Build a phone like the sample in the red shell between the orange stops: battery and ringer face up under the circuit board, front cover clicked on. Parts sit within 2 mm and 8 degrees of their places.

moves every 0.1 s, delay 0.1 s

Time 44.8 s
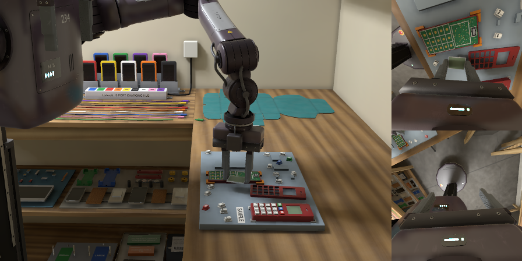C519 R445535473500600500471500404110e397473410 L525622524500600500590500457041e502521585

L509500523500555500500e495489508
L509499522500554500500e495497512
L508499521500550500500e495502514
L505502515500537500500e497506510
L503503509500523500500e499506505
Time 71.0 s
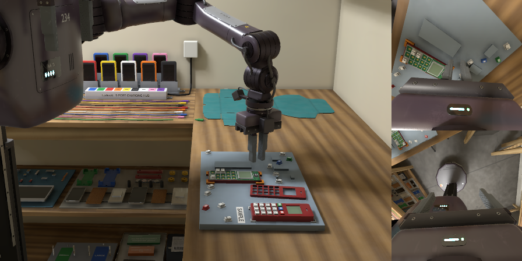C519 R445535473500600500471500404110e397472410 L541622553500600500583500556017e494528604

L514499507500456500500e505497491
L511498505500467500500
L506499503500480500500
L502500501500491500500
L500499500500497499500
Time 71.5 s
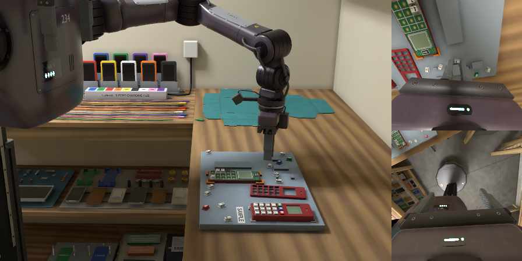C519 R445535473500600500471500404110e397473410 L548622556499600500528500596017e495528601

hold
hold
L499506500500501500500
L499513500500502500500
L498513500
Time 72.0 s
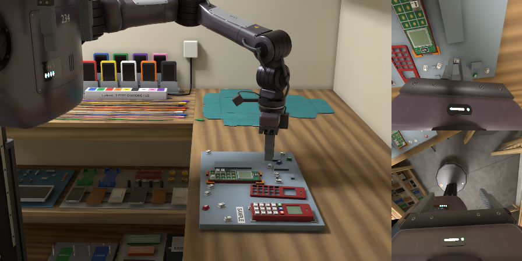C519 R445535473500600500471500404110e397473410 L549623556500600500525500597017e495529601

L499508500500501500492
L499503499
hold
hold
hold
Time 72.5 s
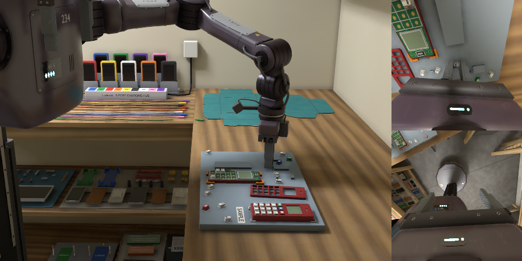C519 R445535473500600500471500404110e397473410 L549627556500600500527500596016e496531600

hold
L499498500
L499492500
L498486500500501500500
L495486497500508500500
L492489494500518500500
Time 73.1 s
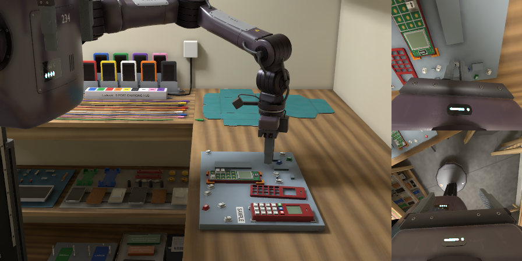C519 R445535473500600500471500404110e397473410 L548624556500600499529501596012e495530601

L486494491501531500500e500490499
L482497488500542500500
L480498486500547500500
L479499487500549500500
L480499487500549500500
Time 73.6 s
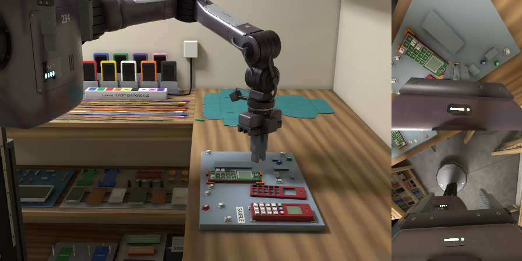C519 R445535473500600500471500404110e397473410 L540621550500600500585500553012e495526602

L480500487500548500500e501492497
L479500486500549500500e502491495
L480499485500549500500e502492495
L479499486500549500500e502493495
L479499487500549500500e502492494
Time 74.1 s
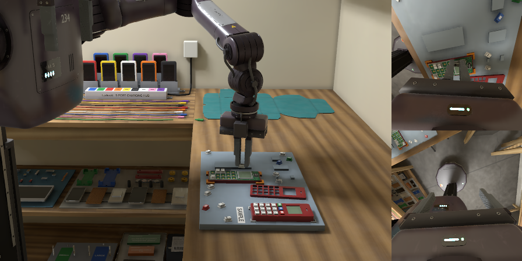C519 R445535473500600500471500404110e397472410 L529622543500600500592500462012e495522601

L480499487500549500500
L480499487500548500500
L481499487500546500500
L482499488500543500500
L486501491500533500500e503494492
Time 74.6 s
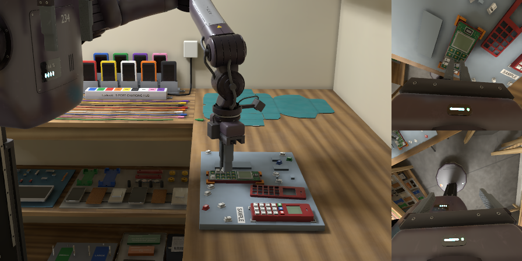C519 R445535473500600500471500404110e397473410 L518621535500600500525500403012e496518597

L491503494499521500500e502496494
L495505497499510501500
L498506500
hold
hold
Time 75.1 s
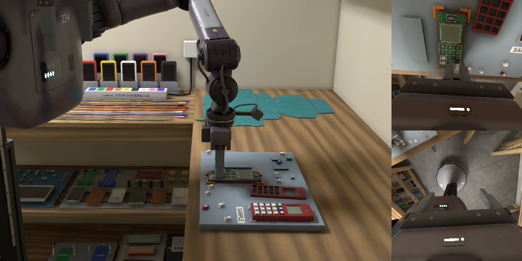C519 R445535473500600500471500404110e397473410 L515624533499600500498500400012e497517595

L499499500501500499500
hold
L499499500500500500500
hold
L499500500
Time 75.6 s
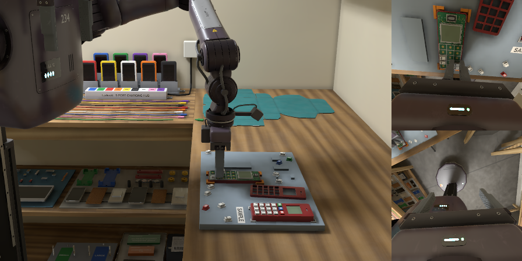C519 R445535473500600500471500404110e397473410 L515624533500600500498500400012e497517595

L499501500
L499503500500500500505e501507502
hold
hold
hold
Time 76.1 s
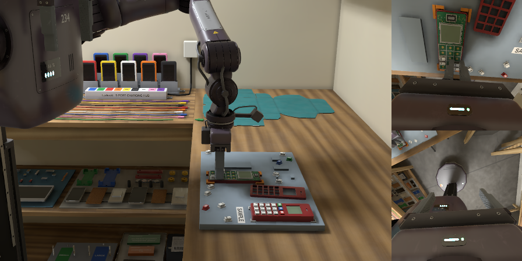C519 R445535473500600500471500404110e397472410 L515625534500600500498500400012e497519595

hold
hold
L499498500
L499494500
L499491498500501500500
L499492490500507500500
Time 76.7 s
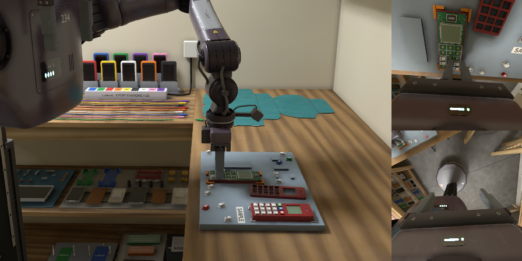C519 R445535473500600500471500404110e397472410 L515624533500600500498500400017e497518596

L499495478500516500500
L500497461500528500500
L501499448500537499500
L500499444500540500500e512494443
L499499447500538500500e507494447
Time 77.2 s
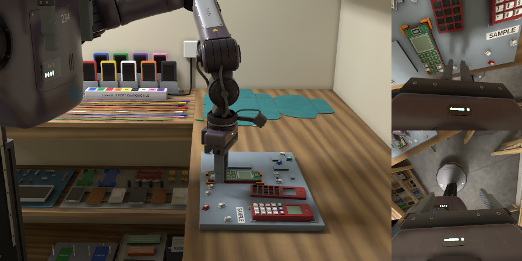C519 R445535473500600500471500404110e397472410 L515622517500600500458500409017e502516581

L499499461499529499500e502496460
L499499476499518500500
L499499490500509500500
hold
hold
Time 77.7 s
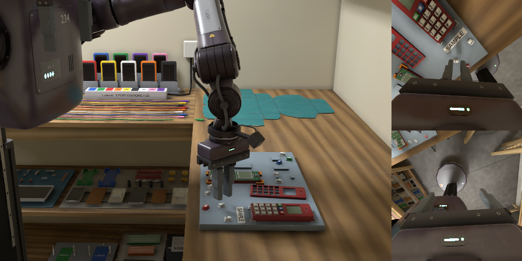C519 R445535472500600500471500404110e397473410 L515622498500600501421500438017e503514561

hold
hold
hold
L500499501
L500499502
hold
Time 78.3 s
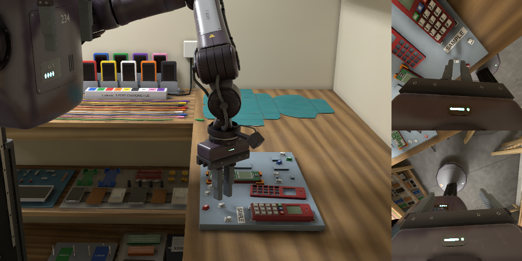C519 R445535473500600500471500404110e397473410 L515622499500600500421500438017e503514561

hold
hold
L499507500
L499514500
L499513501
L500508501499500500492
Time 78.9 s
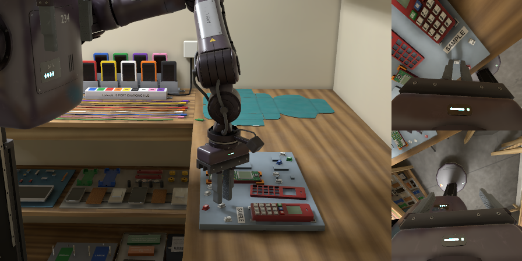C519 R445535473500600500471500404110e397473410 L515625499500600501421500438017e504516561

hold
L499500501
hold
L499498500
L499492500
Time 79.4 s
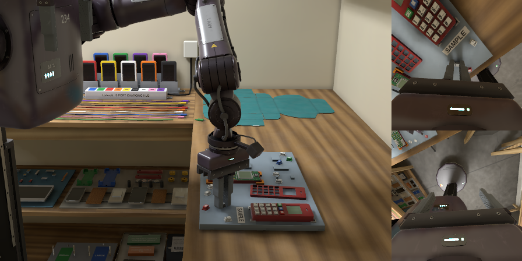C519 R445535473500600500471500404110e397473410 L515627499500600500421500438012e504517561

L499487502500499500500
L500487510500494500500
L502489520500488500500
L505494535500480500500
L506498548500473500500
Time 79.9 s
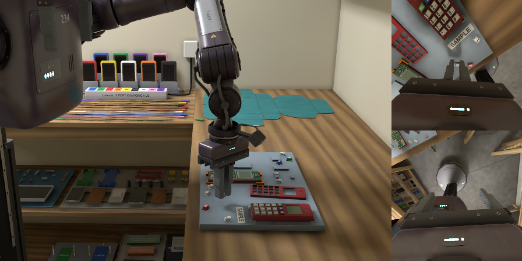C519 R445535472500600500471500404110e397473410 L516622503500600500427500431012e503515567

L507500554500470500500
L507500554500469500500e488502545
L506499552500470500500
L505499547501472500500
L504501535501479500500e488514529
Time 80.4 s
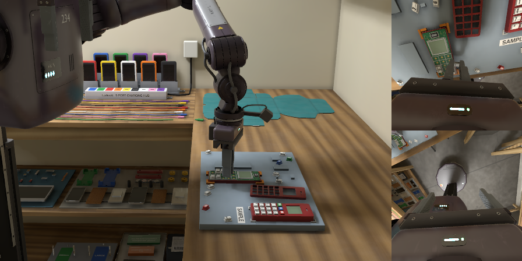C519 R445535473500600500471500404110e397473410 L520621531500600499476499403012e498516593

L502503521500488500500
L501505510500494500500
L500505502
L499504499501500500500
hold
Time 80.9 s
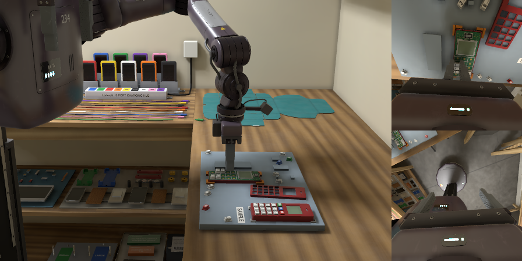C519 R445535473500600500471500404110e397473410 L522624543500600499499499400012e494521602

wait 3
L499499500
hold
L499498499
hold
hold
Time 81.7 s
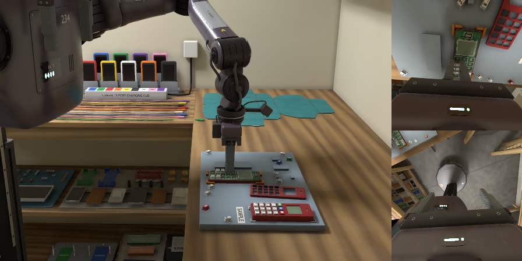C519 R445535473500600500471500404110e397473410 L522624542500600500498500400012e494521602

hold
L498501500
L498503500500500500505
hold
hold
hold
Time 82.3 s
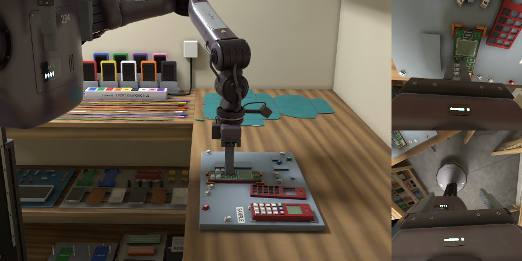C519 R445535473500600500471500404110e397473410 L522625542500600500498500400012e494521602

hold
hold
hold
L499495500
L500490500500499500500
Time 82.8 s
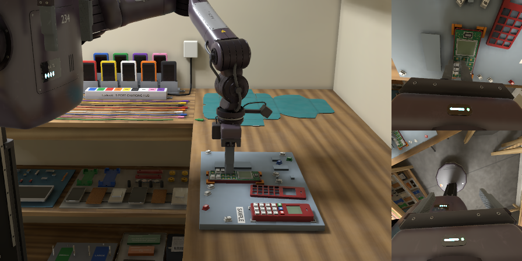C519 R445535473500600500471500404110e397473410 L522625542500600500498500400017e494521602

L506491498500493500500
L513495495500484500500
L523498492500472500500
L531499489500462500500
L535500488500458500500
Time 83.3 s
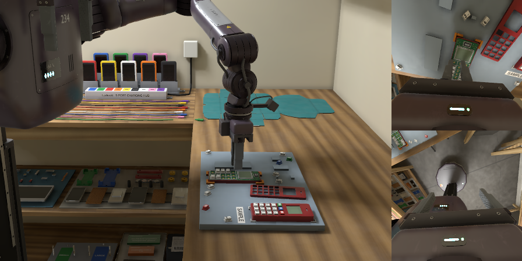C519 R445535473500600500471500404110e397473410 L528622540500600500523500403017e496521599

L536499488500457499500e513506473
L534499489500458499500
L532499490500461499500
L523499492500471500500
L514498495500482500500
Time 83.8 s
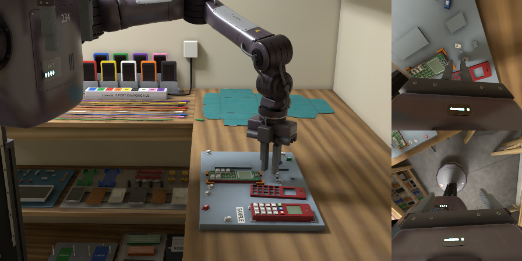C519 R445535473500600500472500404110e397472410 L548622534500600500586500449017e502526586

L506499498500491500500
hold
hold
hold
L499507500
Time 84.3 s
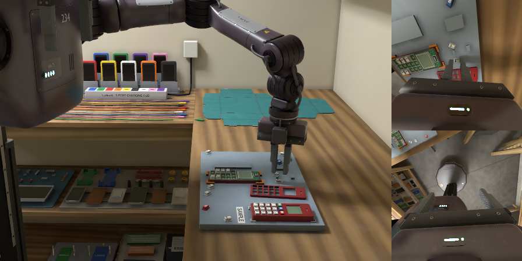C519 R445535473500600500471500404110e397472410 L552622532499600500594500465017e503527582

L499513500
L499513500
L499508500500500499492
hold
hold
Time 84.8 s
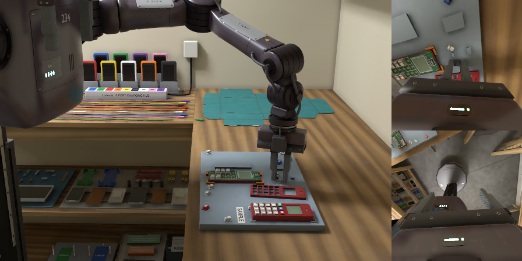C519 R445535473500600500471500404110e397472410 L552627532500600500594500465017e503530581

hold
hold
hold
hold
L499493500
L497486500500501500500
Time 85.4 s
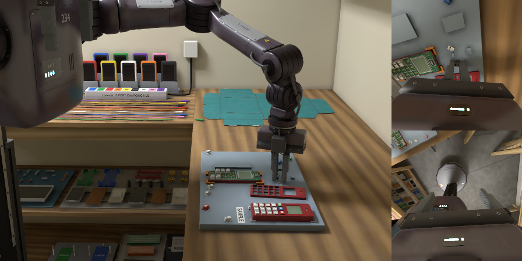C519 R445535473500600500471500404110e397472410 L552627532500600500594500465012e503530582

L491486500500508500500
L484489501501516500500
L473494502501528500500e495488513
L463497501500538500500e493487517
L458499501500542501500
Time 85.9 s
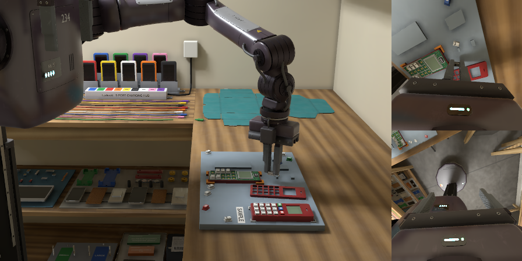C519 R445535473500600500471500404110e397472410 L545622533500600500581500442012e502525586

L458499501500543501500
L460500501500542500500
L463500501500539500500
L472501500500529501500
L482503500500518500500e499497501
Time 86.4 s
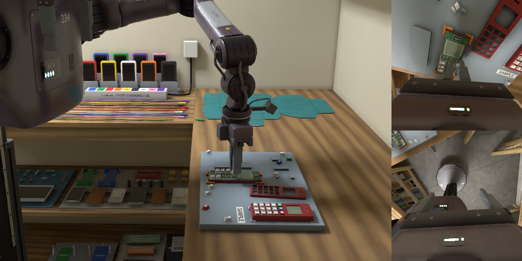C519 R445535473500600500471500404110e397472410 L523622533500600500515500401012e498521595

L491505500500508500500
L497505500
L499504500
L499501500500500500500
hold
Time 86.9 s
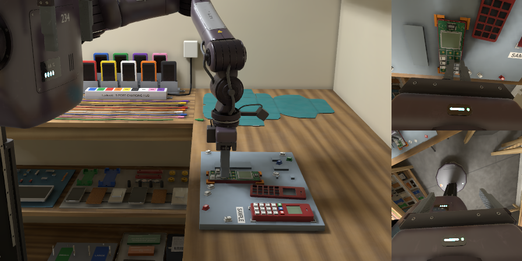C519 R445535473500600500471500404110e397472410 L518624533500600500498500400012e497521596

hold
L499501500
L499502500500500500505
hold
hold
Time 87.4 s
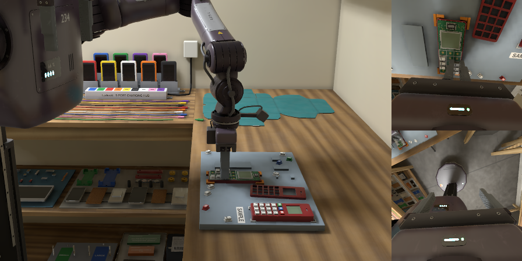C519 R445535473500600500471500404110e397472410 L518625533500600500498500400012e498521596

hold
hold
L499495500
L500490501500499500500
L507491506500494500500
L516495513500488500500
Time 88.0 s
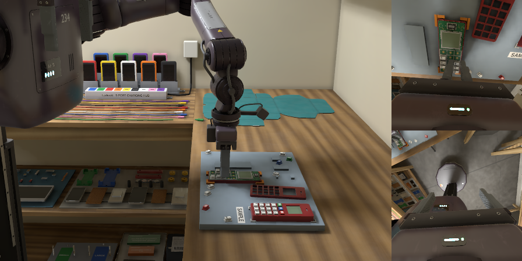C519 R445535473500600500471500404110e397472410 L518623534500600500498500400017e497520596

L528498523500479500500
L538499530500470500500
L542500534500467500500
L543500534500467500500e500504501
L544499534500467499500e503502495
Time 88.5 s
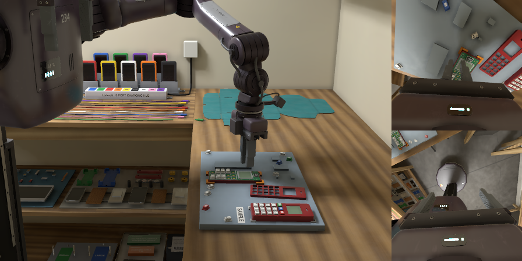C519 R445535473500600500471500404110e397472410 L536622547499600500542500409017e495523601

L544498534501467499500
L541499533501467500500
L538499530500470499500
L529499522500478499500
L517498514500486499500
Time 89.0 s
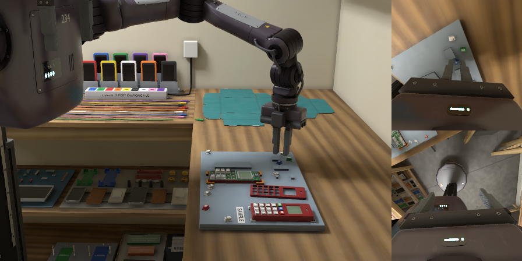C519 R445535473500600500471500404110e397473410 L560622565499600500587500451017e498526596

L507498506
L501498501501499499500
L499499499501500500500
hold
hold
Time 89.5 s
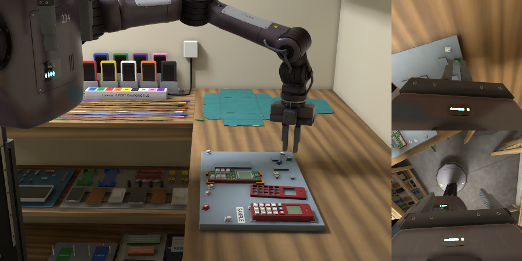C519 R445535473500600500471500404110e397473410 L565622569500600500593500463017e499527593

L498499500
hold
L498503500
L499510499
L499513499
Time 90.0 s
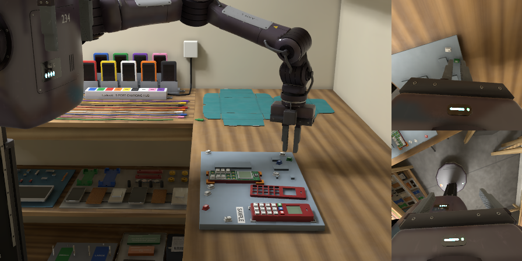C519 R445535473500600500471500404110e397473410 L565622569500600500593500463017e499527593

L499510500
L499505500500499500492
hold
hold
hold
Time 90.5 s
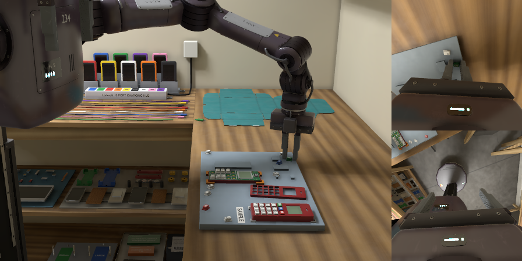C519 R445535473500600500471500404110e397473410 L565627569499600500593501464017e500530592

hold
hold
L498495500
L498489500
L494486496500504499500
